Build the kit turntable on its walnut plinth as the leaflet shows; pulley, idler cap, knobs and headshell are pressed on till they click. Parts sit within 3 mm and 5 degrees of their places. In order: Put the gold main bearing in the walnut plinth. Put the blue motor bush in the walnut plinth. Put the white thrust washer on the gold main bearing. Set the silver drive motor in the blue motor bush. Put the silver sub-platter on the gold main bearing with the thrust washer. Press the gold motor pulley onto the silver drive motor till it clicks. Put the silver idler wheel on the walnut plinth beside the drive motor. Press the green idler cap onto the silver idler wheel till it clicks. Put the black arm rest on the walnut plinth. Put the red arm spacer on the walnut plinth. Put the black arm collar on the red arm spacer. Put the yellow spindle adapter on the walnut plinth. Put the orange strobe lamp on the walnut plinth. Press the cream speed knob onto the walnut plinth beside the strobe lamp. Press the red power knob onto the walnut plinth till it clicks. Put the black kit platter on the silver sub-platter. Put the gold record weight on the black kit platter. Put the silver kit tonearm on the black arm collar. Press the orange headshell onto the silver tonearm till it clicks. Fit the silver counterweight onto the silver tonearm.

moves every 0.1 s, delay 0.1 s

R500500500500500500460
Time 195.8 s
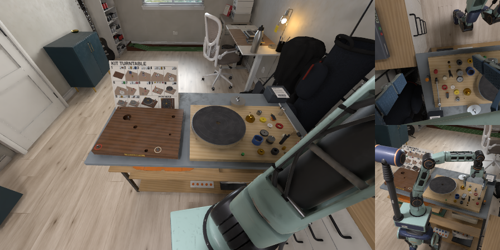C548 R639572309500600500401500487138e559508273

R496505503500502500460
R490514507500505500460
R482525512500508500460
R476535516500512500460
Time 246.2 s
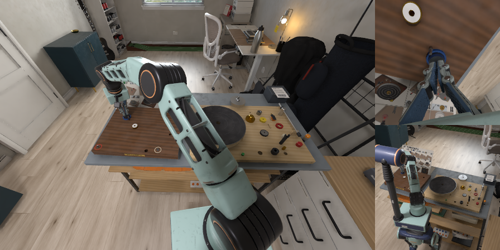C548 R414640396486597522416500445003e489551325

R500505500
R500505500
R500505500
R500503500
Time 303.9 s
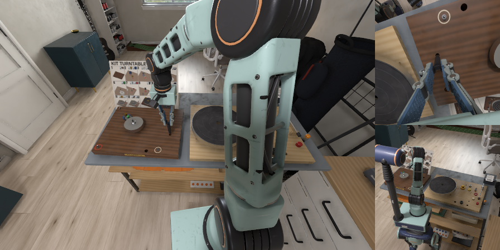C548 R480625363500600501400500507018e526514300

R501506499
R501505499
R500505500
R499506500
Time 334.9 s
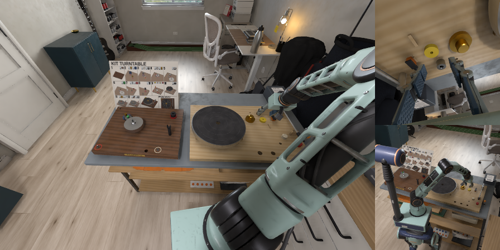C548 R615640394507587549401499515053e583527294

hold
R499500500500501499500
hold
hold
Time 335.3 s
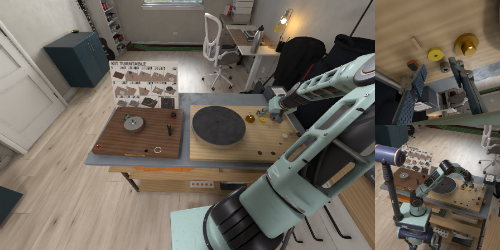C548 R616643394508586550401500516053e585529295

R500509500
R500517500
R500518500
R500514499
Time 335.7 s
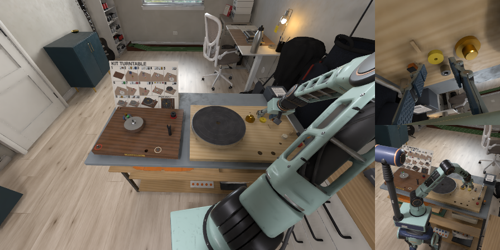C548 R616647394508586550401500516053e586531297

R500508499
R500504500
hold
hold
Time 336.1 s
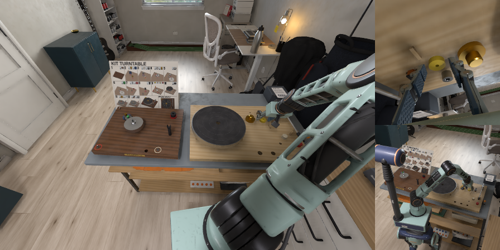C548 R616650394508586550401500516053e587532297

R500500500500500500473
hold
hold
hold
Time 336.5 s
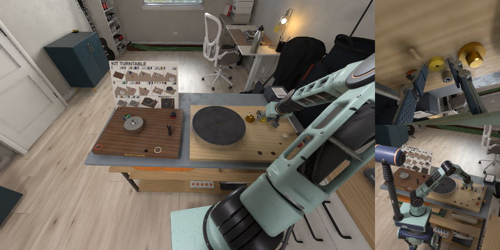C548 R616651394508586550401500516043e587532298

hold
hold
hold
hold
R500490500
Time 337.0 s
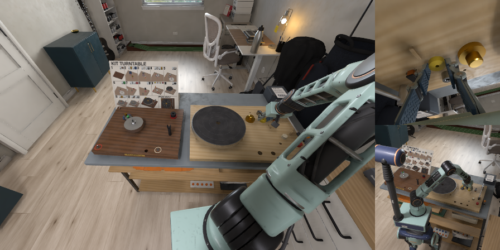C548 R616651394508586550401500516036e587532298

R499478501
R497470500
R492471501500499500500
R478476503500497500500
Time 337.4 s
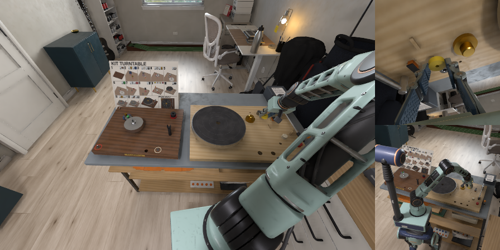C548 R615640394508586550401500516036e583527294

R461482504500495500500
R447490505500494500500
R439496505500493500500
R437499506500493501500
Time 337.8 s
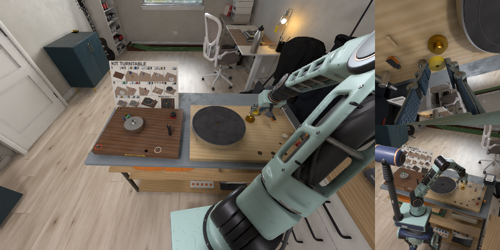C548 R597635396505586550400500509036e576522293

R437499506500492501500
R437499506499492501500
R437499506499492500500
R437499505500493500500
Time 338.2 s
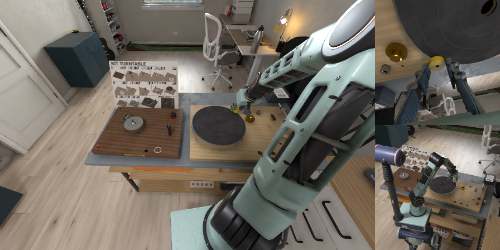C548 R569634398498587550400500497036e565518296

R437499505500493500500
R437499505500492501500
R437499506500492501500
R438499506500493500500
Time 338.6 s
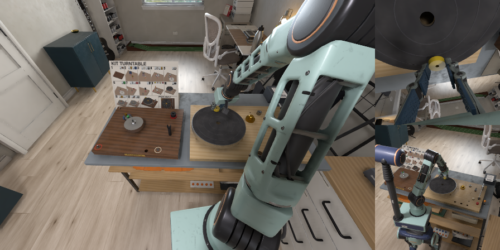C548 R542634400493587550401500486036e552515299

R437499506500493500500
R437499506500492500500
R437499506500492501500
R437500506500493501500e476505510
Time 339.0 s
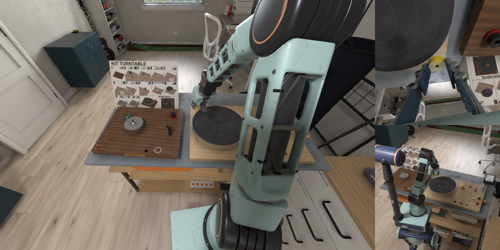C548 R514633403487587548403500475036e540516304

R437499506501493500500e475507510
R436499505501492500500e473508511
R437499505500492500500e473509511
R437500505500493500500e474511512
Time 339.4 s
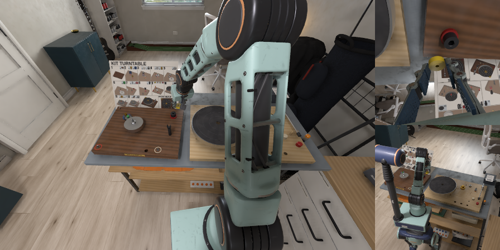C548 R487633405482587547406500465036e528518308

R437499506500493501500e474513512
R437499506501492501500e474514512
R437499506501492500500e474516513
R437499506500493500500
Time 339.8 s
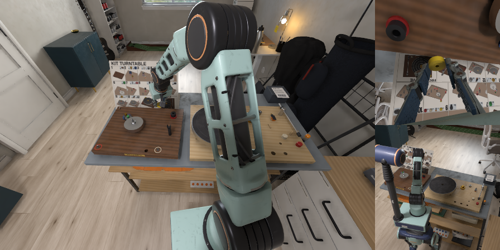C548 R460633408477587544411500455036e517524314

R436499506500493501500
R438500505501493501500
R437499505501492501500
R437499506501492501500
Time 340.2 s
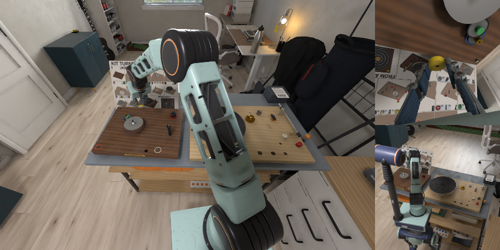C548 R432632410473587541416500445036e504534320

R438500506501493501500
R444504505501494501500
R451508505501494501500
R467512504501496501500
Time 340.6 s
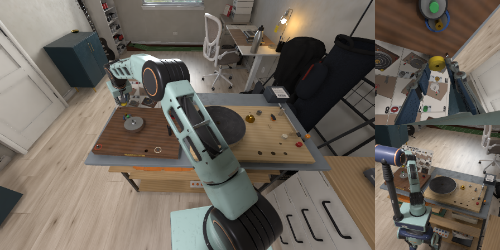C548 R406633412468587538422499437036e491549325

R482514502501498501500
R493509501
hold
hold
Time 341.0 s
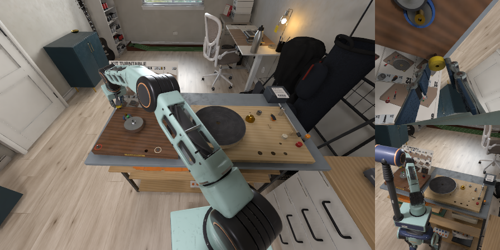C548 R399638413467586538424499435036e484560326

hold
hold
R500502500
R500505500
R500506500
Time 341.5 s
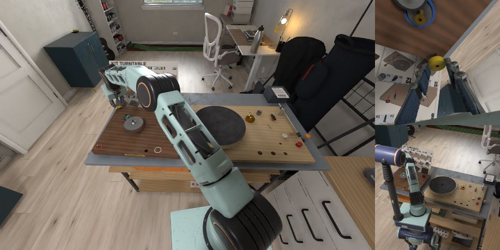C548 R399638413466586538424499435036e484560327

R500506500
R500505500
R500506500
R500506499
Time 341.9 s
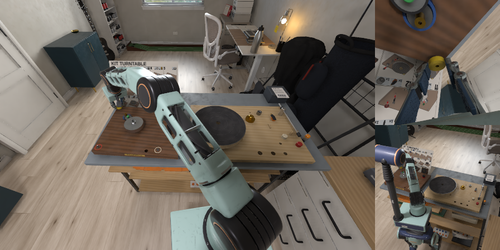C548 R399641413466586538424499435036e484561327

R500506499
R499507500
R500506501
R500504500
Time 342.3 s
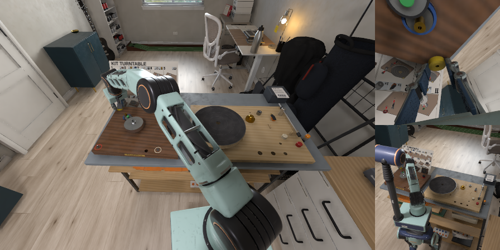C548 R399643413467586538424499435036e484562327

hold
hold
R500502500499500499514
R500501500499500499509
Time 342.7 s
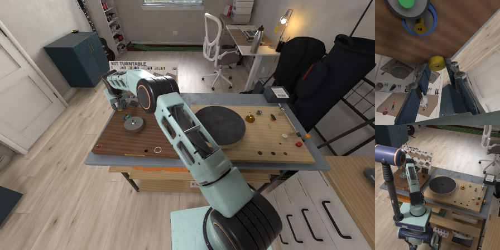C548 R399644413466586538424499435036e484562327

R500500500500500500500
R500498500
R500489500
R500478500500500501500
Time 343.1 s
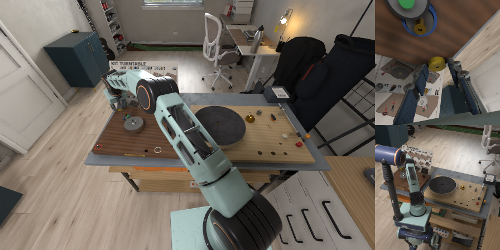C548 R399644413467587538424500435045e483562327

R504474499500501501500
R511476498499502500493
R526483496498504500500
R542490493497507500500
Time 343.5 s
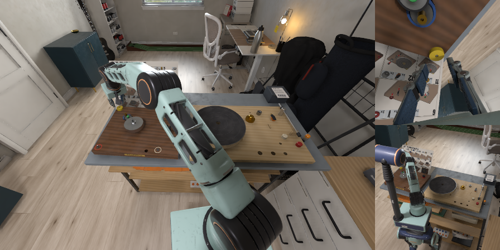C548 R401634412467586538423499436045e486556326

R557495489496510500500
R565498487496511500500
R569499487495511500500
R568500487495512500500
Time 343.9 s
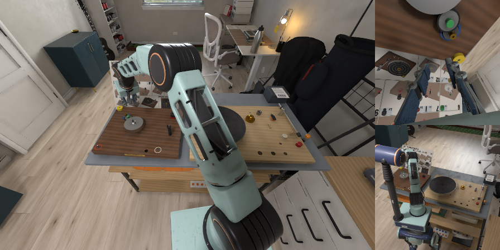C548 R424631408471588538416496447038e499538321

R568501487495512500500
R568501486494512500500
R569500487494512500500
R568500487495511499500
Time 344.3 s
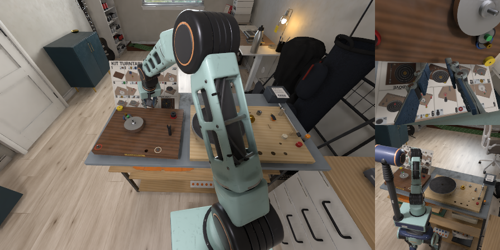C548 R457631401477590537407491465038e516523312

R567500487495511499500
R568501487494512499500
R568501487494512500500e528490487
R567501488495512500500e528491487
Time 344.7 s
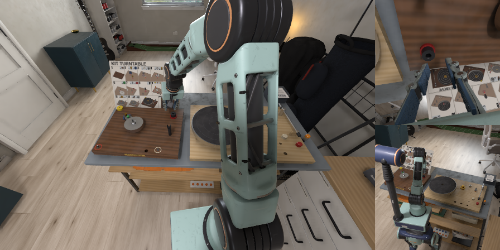C548 R483632396483592534403490480038e525518307

R569500487495512500500
R567500487495511500500
R567500487495511499500
R568500487495512499500
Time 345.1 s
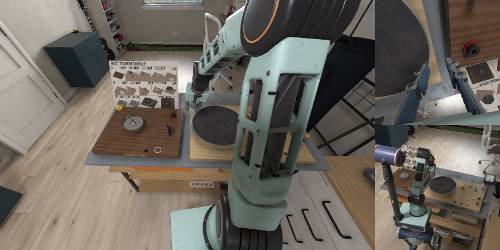C548 R513632391488594530401488498038e537514301

R568500487495512500500
R568501487495512500500
R567501487495511500500
R568500487495511500500
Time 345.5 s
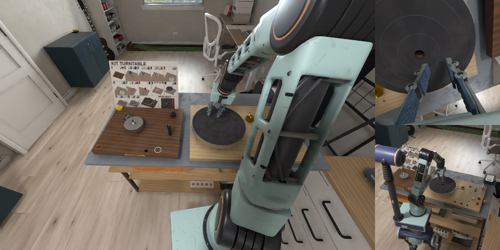C548 R542632385493596525402488517038e544512297

R567500487495512500500
R568501487496512499500
R567501487496512499500
R567500487495512500500
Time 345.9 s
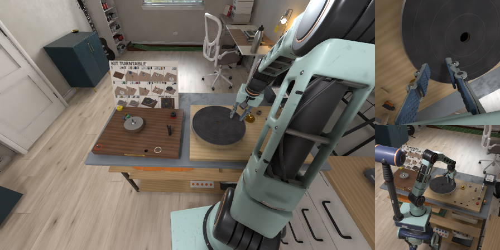C548 R572632379496598520407489534038e552514297

R568500487495512500500
R568501487496511499500
R567501487496511499500
R567501486496512500500
